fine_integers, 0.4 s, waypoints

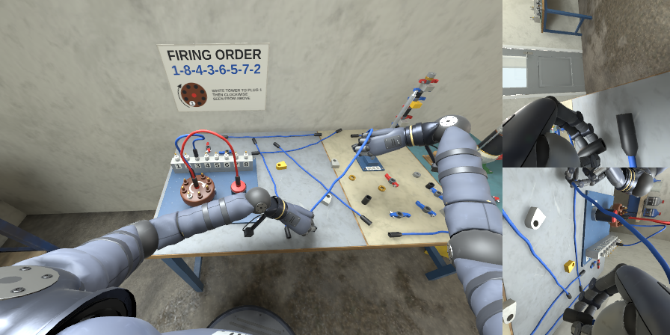R 709 -227 190, 69 35 -63, -55 82 -16, 10, tips 16 32 124, 24 57 125, 6 56 126, -10 42 56, -22 42 51. L 464 -79 33, 59 -34 -73, 50 86 0, 11, tips 15 -33 124, 24 -58 126, 6 -59 125, -10 -43 56, -22 -41 51. Base. Camera 127 19 638, 65 16 -74, 24 -97 0
70930,-22684,18998,-7440,21321,1387,980,1595,3173,12443,2387,5662,12497,621,5645,12566,-1038,4245,5603,-2189,4169,5091,46384,-7893,3331,6290,23255,-2434,1091,1478,-3278,12447,2378,-5810,12584,554,-5927,12547,-1027,-4286,5625,-2190,-4150,5133,0,0,0

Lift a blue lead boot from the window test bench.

70966,-22831,19417,-7381,21352,1370,0,1602,4938,11876,2225,4891,12209,573,4744,12131,-1013,4233,5619,-2150,4166,5093,46373,-7980,2625,6277,23256,-2458,0,1831,-5615,11604,2108,-4536,12074,524,-4978,12103,-1061,-4239,5582,-2123,-4067,5197,4,0,2
